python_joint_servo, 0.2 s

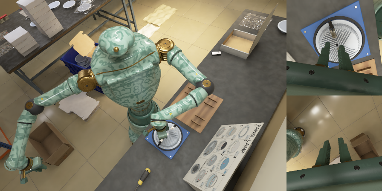R joints 22 89 -36 62 124 -85 168, 313 -716 97, 0 -1 -100, 11 -99 0, 20. L joints 87 20 -92 104 112 -105 -161, 419 39 126, 1 0 -100, -99 14 -1, 20. Torso joints 347. Base. Camera 758 -32 1087, -56 6 -83, 34 93 -17
right.servo_j([0.379, 1.562, -0.632, 1.076, 2.165, -1.476, 2.938])
right.gripper.move(0.020)
left.servo_j([1.513, 0.355, -1.605, 1.819, 1.959, -1.833, -2.802])
left.gripper.move(0.020)
torso.move(0.347)
base.move(0.000, 0.000, 0.000)

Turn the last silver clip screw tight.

right.servo_j([0.379, 1.561, -0.631, 1.076, 2.164, -1.477, 2.939])
left.servo_j([1.576, 0.358, -1.593, 1.833, 2.043, -1.864, -2.779])
